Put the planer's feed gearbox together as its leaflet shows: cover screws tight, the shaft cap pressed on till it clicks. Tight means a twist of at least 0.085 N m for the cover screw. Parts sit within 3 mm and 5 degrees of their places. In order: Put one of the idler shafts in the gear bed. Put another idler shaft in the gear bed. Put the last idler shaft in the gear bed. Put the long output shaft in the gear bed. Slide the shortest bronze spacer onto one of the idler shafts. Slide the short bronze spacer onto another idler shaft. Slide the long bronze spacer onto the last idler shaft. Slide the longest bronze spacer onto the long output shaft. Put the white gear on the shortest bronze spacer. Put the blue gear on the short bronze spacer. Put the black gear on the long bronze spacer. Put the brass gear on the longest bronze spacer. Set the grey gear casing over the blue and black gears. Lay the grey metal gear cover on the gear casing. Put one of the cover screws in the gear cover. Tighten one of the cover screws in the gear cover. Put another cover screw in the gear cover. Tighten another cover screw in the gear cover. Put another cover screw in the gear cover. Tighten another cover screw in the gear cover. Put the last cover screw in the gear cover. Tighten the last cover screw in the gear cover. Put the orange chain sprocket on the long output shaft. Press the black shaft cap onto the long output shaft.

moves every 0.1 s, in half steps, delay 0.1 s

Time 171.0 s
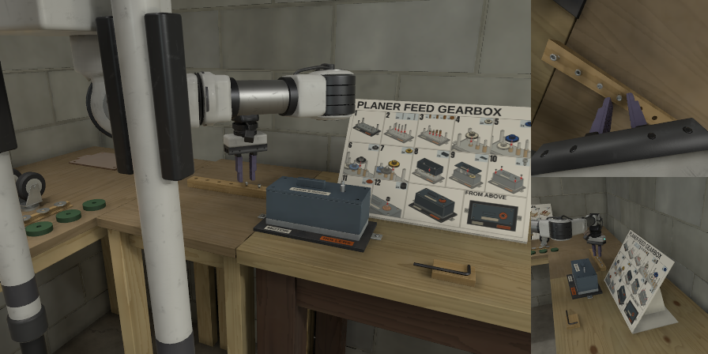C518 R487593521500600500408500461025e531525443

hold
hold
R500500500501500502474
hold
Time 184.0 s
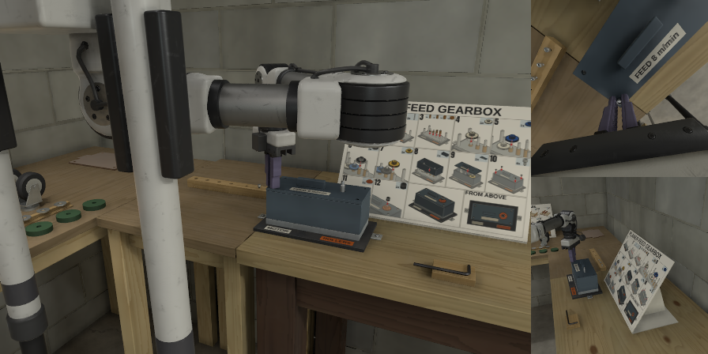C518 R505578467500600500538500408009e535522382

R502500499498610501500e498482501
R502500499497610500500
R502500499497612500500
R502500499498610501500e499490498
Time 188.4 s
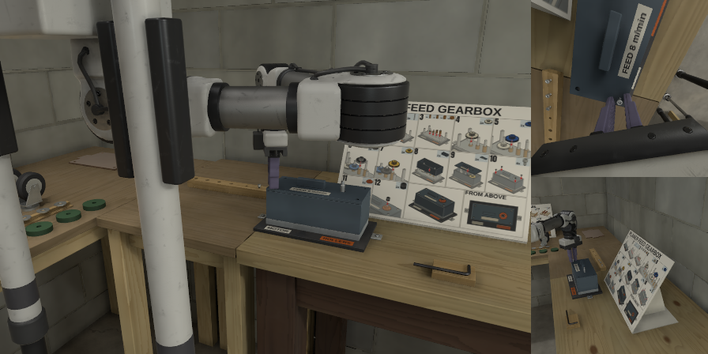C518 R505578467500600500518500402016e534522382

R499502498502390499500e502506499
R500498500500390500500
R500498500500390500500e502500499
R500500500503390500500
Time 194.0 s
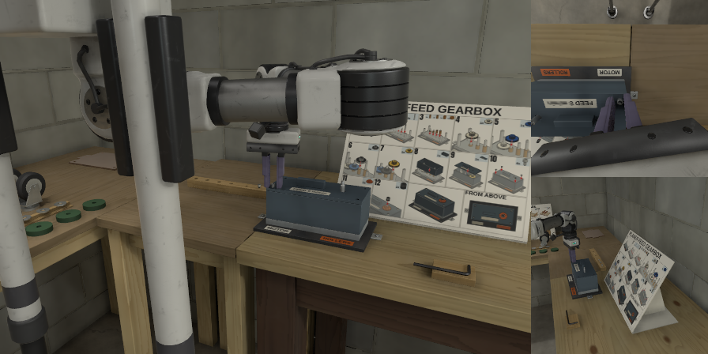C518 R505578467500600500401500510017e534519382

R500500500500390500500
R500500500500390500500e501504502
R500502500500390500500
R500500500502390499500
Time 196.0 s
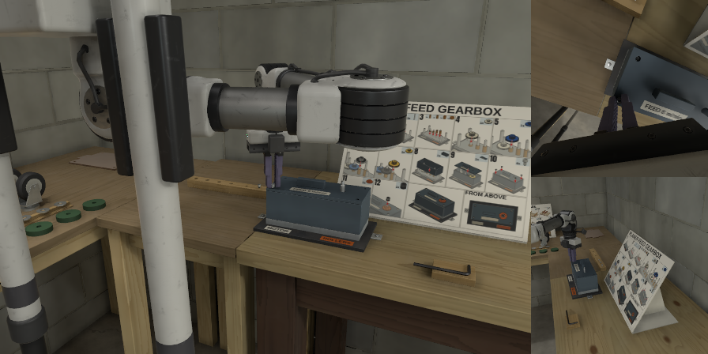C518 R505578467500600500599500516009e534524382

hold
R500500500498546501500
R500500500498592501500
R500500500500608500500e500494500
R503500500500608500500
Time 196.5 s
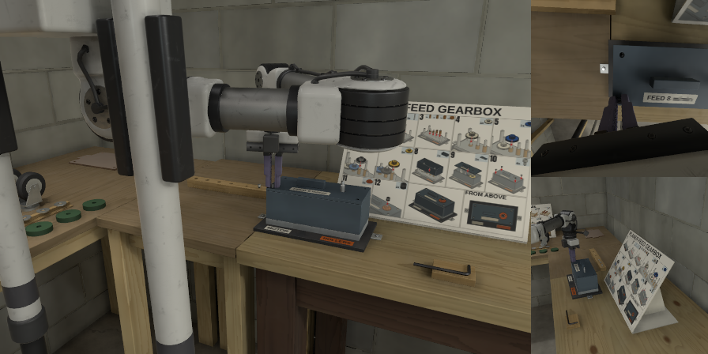C518 R505578467500600500596500473008e535524382

R503500500500610500500e500494500
R503500500497610500500
R503500500497610500500e501488502
R502500499500610500500
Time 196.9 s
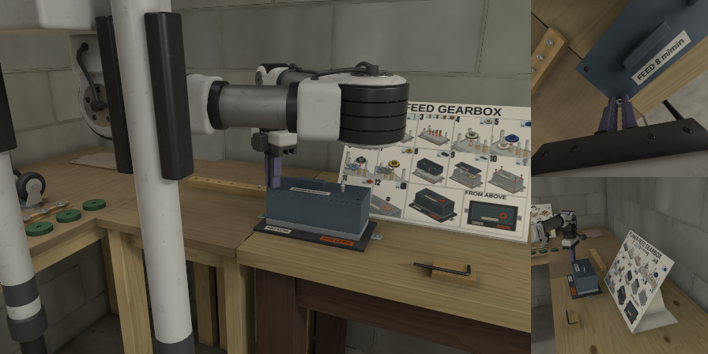C518 R505578467499600500547500412008e534523382

R502500499499610498500
R502500499497610500500e501494502
R502500499498610501500
R502500499500610500500e498492501
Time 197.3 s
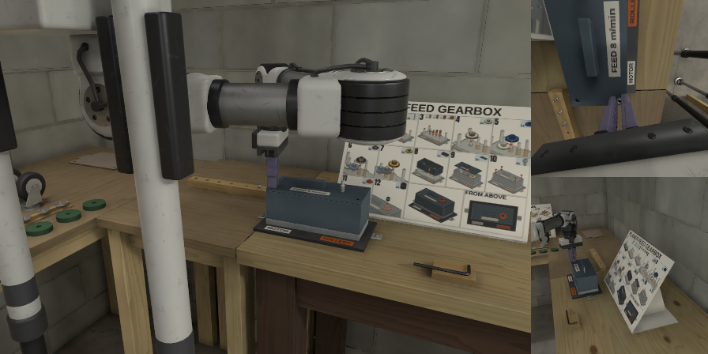C518 R505578467500600500467500406008e534522382

R502500499497610500500
R502500499497610500500e500488500
R502500499498610501500
R502500499500610500500
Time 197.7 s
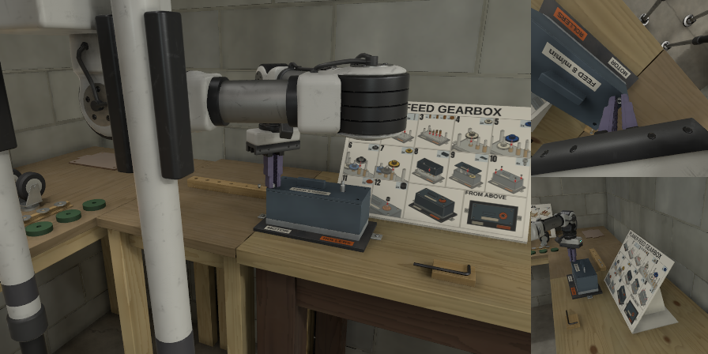C518 R505578468500600500408500460008e534520382

R502500499497610500500e502490499
R502500499497610500500
R502500499498610501500e499486498
R502500499500610500500
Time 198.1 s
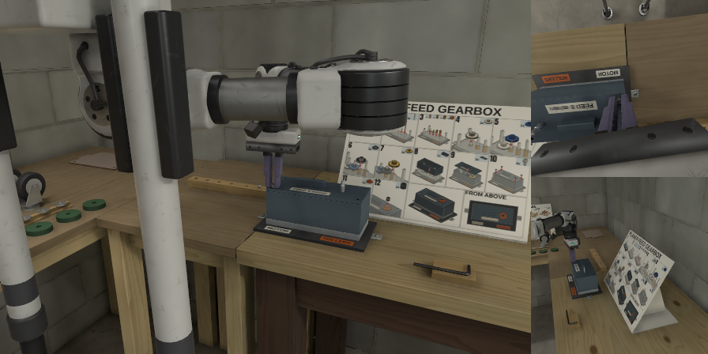C518 R505578468500600500408500540008e534519382

R502500499499610498500
R502500499497610500500
R502500499498610501500e500490500
R502500499500610500500
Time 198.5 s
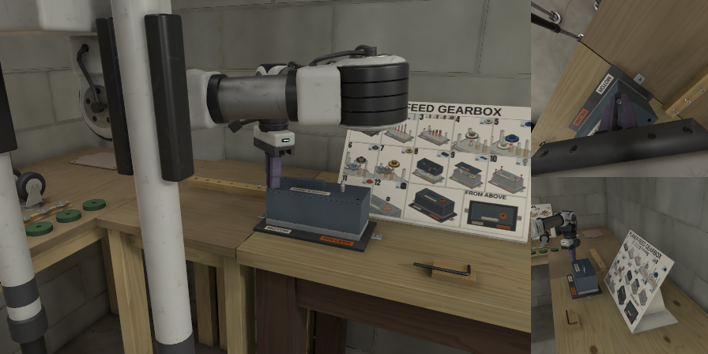C518 R505578468500600500467500594008e534517382

R502500499500610500500e498486497
R502500499498610501500
R502500499497610500500
R502500499497604500514e500488503
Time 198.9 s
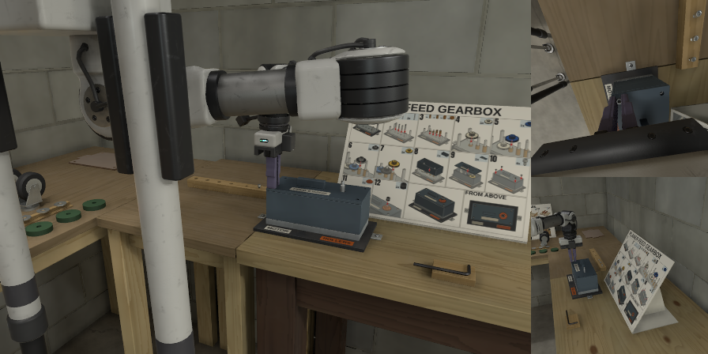C518 R505578467499600500547500588008e534515381

R502500499500570500509
R502500499500524500500
R502500499499466498500
R502500499500420497500
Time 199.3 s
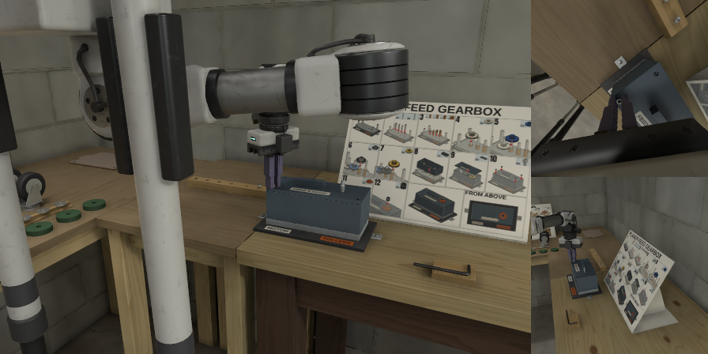C518 R505578467500600500576500565013e534514381

R500500500502398499500e500506500
R498500501500396500500
R500500500500398500500
R500500500500396500500e502510499
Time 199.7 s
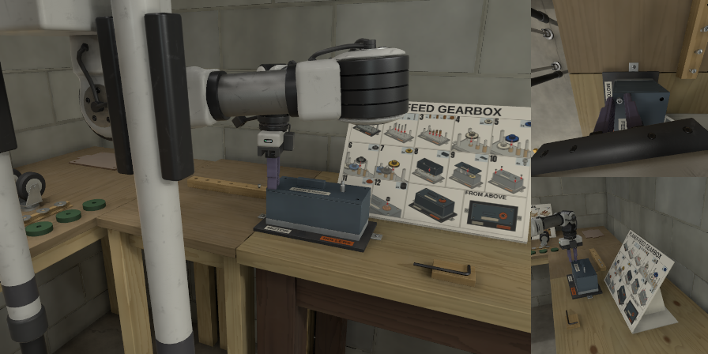C518 R505578467500600500513500599017e534515382

R500500500500396500500
R500500500500396500500e502506499
R500500500500398500500
R500500500502398499500e499502498
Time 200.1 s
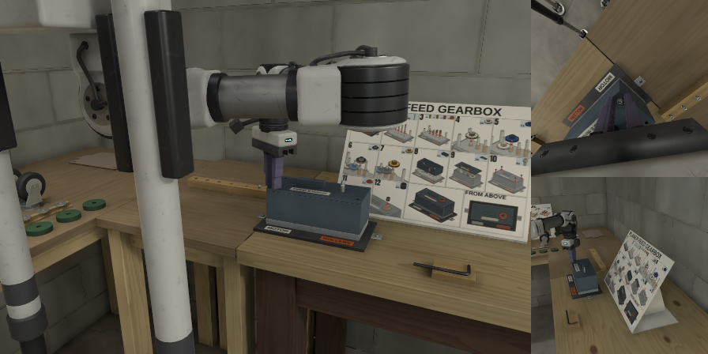C518 R505578467500600500440500580017e534517382

R500500500503396500500
R500500500500396500500
R500500500500398500500e501504502
R500500500500398500500
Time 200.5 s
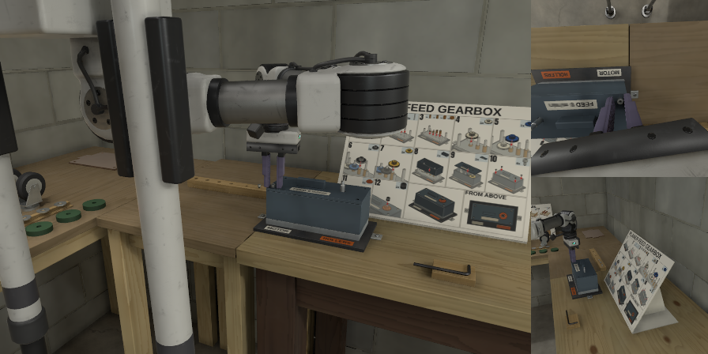C518 R505578467500600500401500515017e534519381

R500500500502396499500
R500502500502396499500e500506503
R500500500500398500500
R500500500500398500500
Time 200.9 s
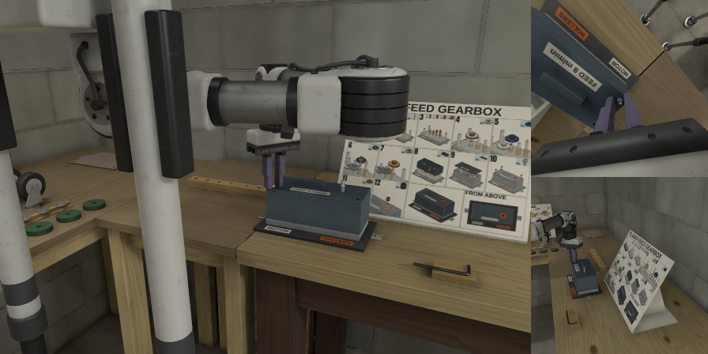C518 R506578467500600500419500442017e534521381

R500500500502396499500
R500500500502396499500e498498501
R500500500500398500500
R500500500500404500482
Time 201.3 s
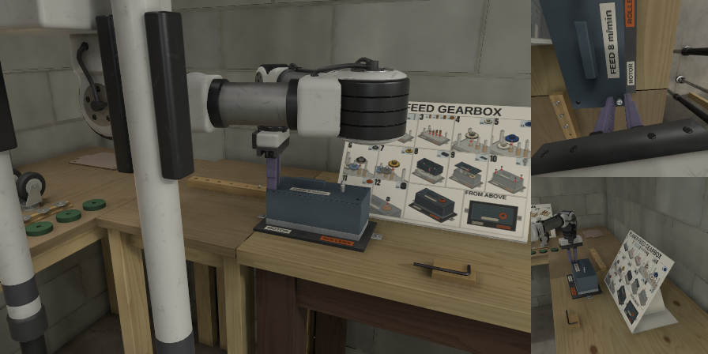C518 R505578467500600500482500402017e534521381

R501500502502436499500
R500500500502472499500
R500500500500492500500
hold
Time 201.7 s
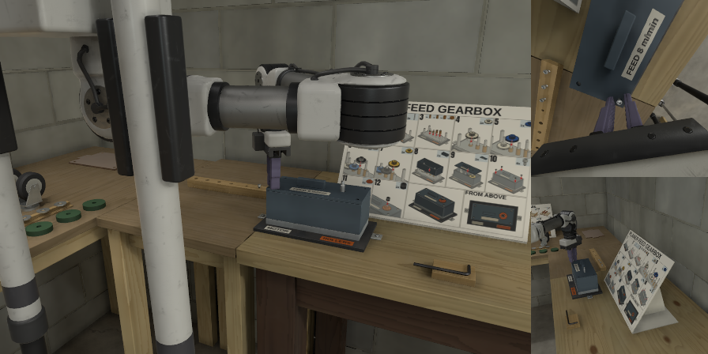C518 R505578467500600500522500402011e534523382

hold
R500500500500500500500
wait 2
R500500500500542500500e500492497
R500500500500586500500
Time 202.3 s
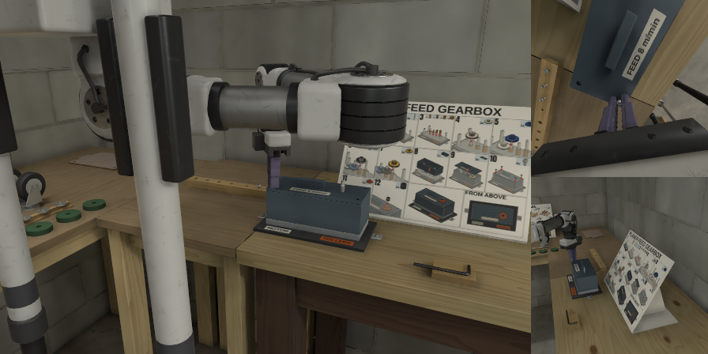C518 R505578467500600500519500402008e535523382

R500500500498602501500e500492500
R500500500498602501500
R500500500500602500500
R500500500500604500500e499490498
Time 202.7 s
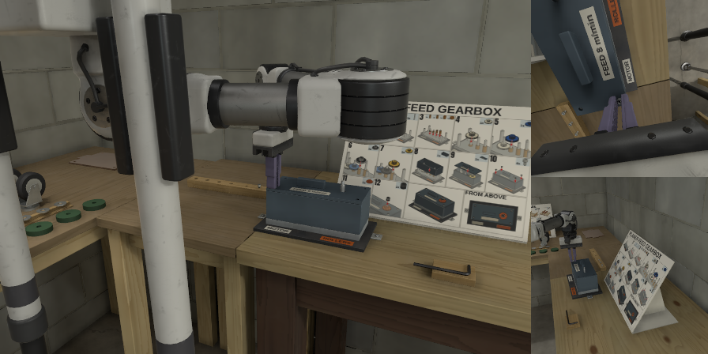C518 R505578467500600500446500416008e534521382

R500500500498604501500
R500500500498604501500
R501500502500602500500
R501500502500602500500e500490500
